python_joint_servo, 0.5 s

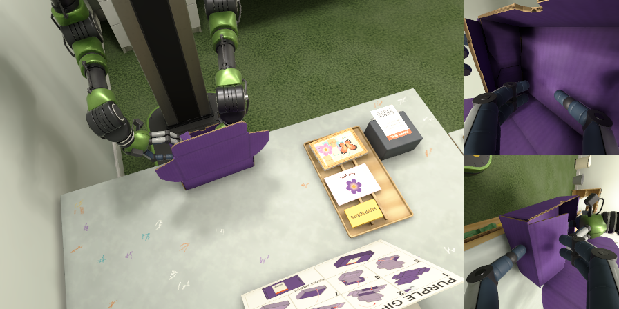R joints -5 -6 100 11 -85 -80, 457 -62 80, 16 78 -60, -3 61 79, 52, tips 0 -34 145, 12 35 147, -12 35 147. L joints -12 1 88 1 -80 -69, 498 40 37, 21 -67 -72, -2 73 -69, 39, tips 0 29 145, 12 -27 146, -12 -27 147. Torso joints 701. Base. Camera 1008 31 974, -47 7 -88, 29 95 -8
right.servo_j([-0.080, -0.107, 1.740, 0.198, -1.476, -1.395])
right.gripper.move(0.052)
right.move_thumb(0.000, -0.034, 0.145)
right.move_index(0.012, 0.035, 0.147)
right.move_middle(-0.012, 0.035, 0.147)
left.servo_j([-0.216, 0.011, 1.540, 0.013, -1.401, -1.200])
left.gripper.move(0.039)
left.move_thumb(0.000, 0.029, 0.145)
left.move_index(0.012, -0.027, 0.146)
left.move_middle(-0.012, -0.027, 0.147)
torso.move(0.701)
base.move(0.000, 0.000, 0.000)

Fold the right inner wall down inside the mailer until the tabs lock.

right.servo_j([-0.483, -0.055, 1.717, -0.461, -1.614, -1.109])
right.gripper.move(0.046)
right.move_thumb(0.000, -0.035, 0.145)
right.move_index(0.012, 0.033, 0.147)
right.move_middle(-0.012, 0.026, 0.147)
left.servo_j([-0.213, 0.011, 1.515, 0.012, -1.382, -1.203])
left.gripper.move(0.069)
left.move_thumb(0.000, 0.058, 0.146)
left.move_middle(-0.012, -0.028, 0.146)
torso.move(0.700)
